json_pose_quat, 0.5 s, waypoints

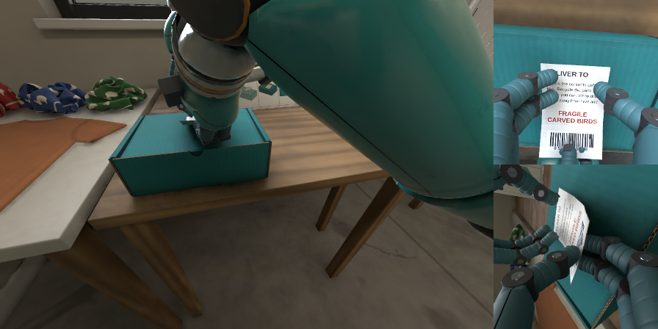R 471 -3 122, 77 14 -62, -57 -26 -78, 0, tips 0 -4 145, 12 13 146, -12 7 146. L 556 -4 113, 0 1 -100, 1 -100 -1, 35, tips 0 27 146, 12 -25 147, -12 -25 147. Base. Head -12 38. Camera 189 -18 236, 77 -16 -61, -21 -98 0
{"right": {"position": [0.471, -0.003, 0.122], "rotation": [0.315, -0.732, 0.522, -0.304], "gripper": 0.000, "thumb": [0.000, -0.004, 0.145], "index": [0.012, 0.013, 0.146], "middle": [-0.012, 0.007, 0.146]}, "left": {"position": [0.556, -0.004, 0.113], "rotation": [0.005, -1.000, -0.006, 0.001], "gripper": 0.035, "thumb": [0.000, 0.027, 0.146], "index": [0.012, -0.025, 0.147], "middle": [-0.012, -0.025, 0.147]}, "base": [0.000, 0.000, 0.000], "head": [-0.210, 0.662]}

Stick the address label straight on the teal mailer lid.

{"right": {"thumb": [0.000, 0.002, 0.142], "index": [0.012, 0.008, 0.144], "middle": [-0.012, 0.000, 0.143]}, "left": {"position": [0.555, -0.004, 0.103], "rotation": [0.005, -1.000, -0.001, 0.000], "gripper": 0.034, "thumb": [0.000, 0.026, 0.145], "index": [0.012, -0.025, 0.146]}}
